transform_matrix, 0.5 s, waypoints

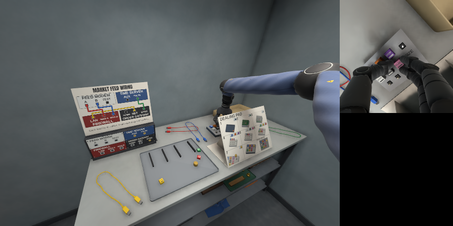R 995 -324 52, 2 0 -100, -37 -93 -1, 14, tips 0 -18 176, 15 18 178, -15 18 178. Base. Camera 148 6 595, 88 11 -46, 12 -99 0
matrix: 0.930 -0.367 0.017 0.995 -0.367 -0.930 0.003 -0.324 0.014 -0.009 -1.000 0.052; gripper: 0.014; thumb: 0.000 -0.018 0.176; index: 0.015 0.018 0.178; middle: -0.015 0.018 0.178
base: 0.000 0.000 0.000

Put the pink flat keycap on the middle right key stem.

matrix: 0.930 -0.367 0.016 0.995 -0.367 -0.930 0.003 -0.324 0.014 -0.009 -1.000 0.051; gripper: 0.021; thumb: 0.000 -0.023 0.177; index: 0.015 0.021 0.178; middle: -0.015 0.021 0.178
